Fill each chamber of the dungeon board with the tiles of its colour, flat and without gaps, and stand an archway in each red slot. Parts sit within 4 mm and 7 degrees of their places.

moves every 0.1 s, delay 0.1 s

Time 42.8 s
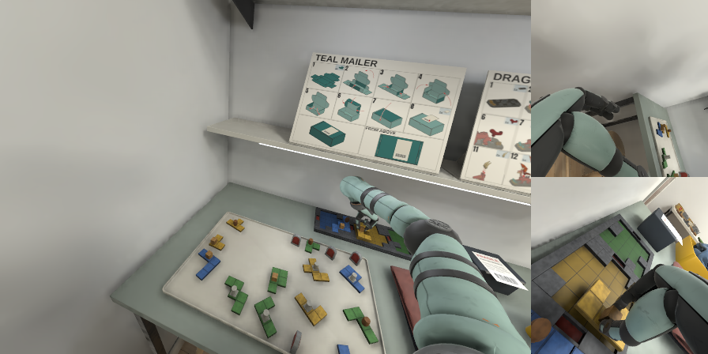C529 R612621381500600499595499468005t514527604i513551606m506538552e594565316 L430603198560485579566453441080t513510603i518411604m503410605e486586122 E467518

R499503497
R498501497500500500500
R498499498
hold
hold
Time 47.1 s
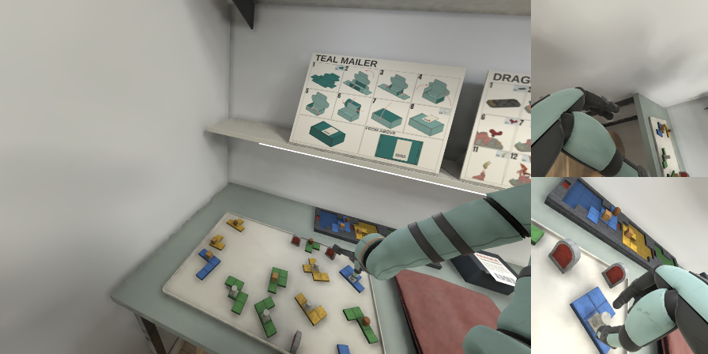C529 R583619332500600500568500574015t513520604i513559605m506536562e603515289 L430603198560485579566453441080t513510603i518411604m503410605e486586122 E467518

hold
R500498500
hold
hold
R500505499t500505500i500496500
R500512500
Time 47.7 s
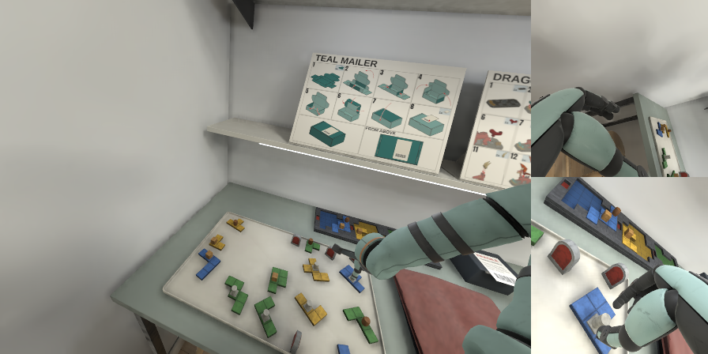C529 R583619332500600500568500574015t513520604i513559605m506536562e603515289 L430603198560485579566453441080t513510603i518411604m503410605e486586122 E467518

R500512500i500496500
R500509499t500504500i500496500
R499504499t500504500i500496500
Ri500496500
Rt499504500i500495500
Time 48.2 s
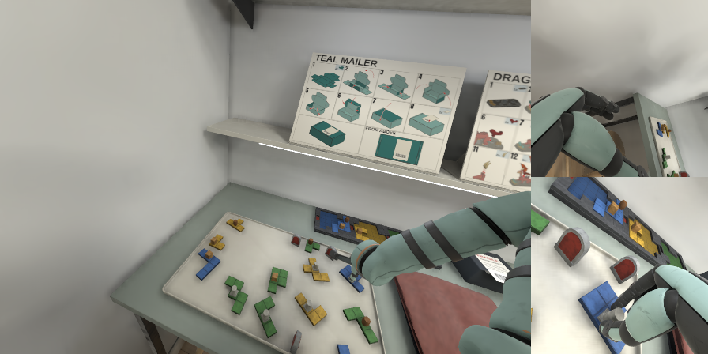C529 R583625332500600500568500574005t513527604i513552605m506536562e605521293 L430603198560485579566453441080t513510603i518411604m503410605e486586122 E467518

Rt500502500i500499500
Rt500504499i501496499
R500498499t501505498i501495498m500500498
R500492499t501506498i501493498m500500497
R500484500
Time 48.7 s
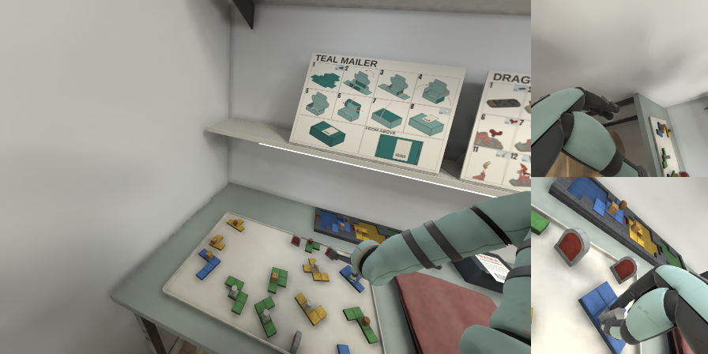C529 R583624332500600500568500574003t513528604i513551605m506536561e605521293 L430603198560485579566453441080t513510603i518411604m503410605e486586122 E467518

R500474501m500500497
R501467505500499500500
R502470515500495500500
R504478527500491500500m500500498
R506488541500488500500
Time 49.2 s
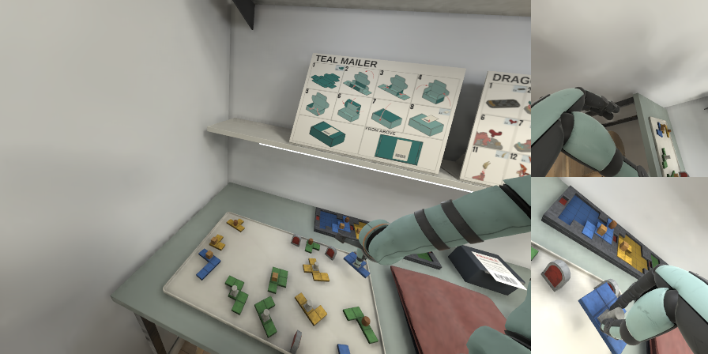C529 R584611338500600500564500577003t513528604i513550605m506536558e600510286 L430603198560485579566453441080t513510603i518411604m503410605e486586123 E467518

R507496551500485500500
R508500555500483500500
R508500556500483500500
R508501556500483500500
R508503556501483500500
